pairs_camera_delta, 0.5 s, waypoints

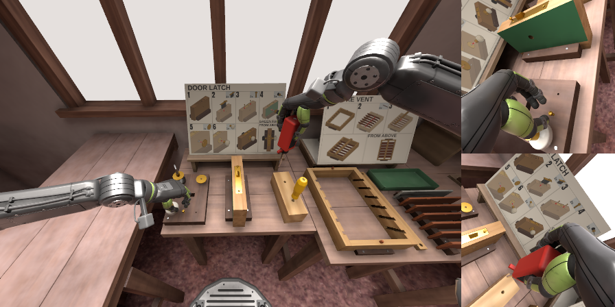R 174 -67 460, 0 72 69, -51 -59 62, 36, tips 15 20 124, 21 71 126, 4 71 125, -13 71 122, -28 67 109. L -177 185 540, 0 72 70, -75 46 -47, 17, tips 15 -31 124, 24 -63 125, 7 -63 125, -10 -40 66, -21 -39 59. Base. Head 0 43. Camera 592, 0 -72 -69

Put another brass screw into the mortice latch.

R: position x=+0 y=+0 z=-1 grip=-15 thumb thumb_x=-1 thumb_y=+29 thumb_z=-8 index index_x=+0 index_y=-16 index_z=-4 middle middle_x=+0 middle_y=-8 middle_z=-2 ring ring_x=+0 ring_y=-4 ring_z=-1 little little_x=+0 little_y=+0 little_z=+0 | L: position x=+0 y=+12 z=+12 rotation rx=+0.1 ry=+0.0 rz=+0.1 grip=+1 thumb thumb_x=+0 thumb_y=+1 thumb_z=+0 index index_x=+0 index_y=+0 index_z=+0 middle middle_x=+0 middle_y=+0 middle_z=+0 ring ring_x=+0 ring_y=+0 ring_z=-1 little little_x=+0 little_y=+0 little_z=+0 | base forward=+0 left=+0 turn_left=+0.0
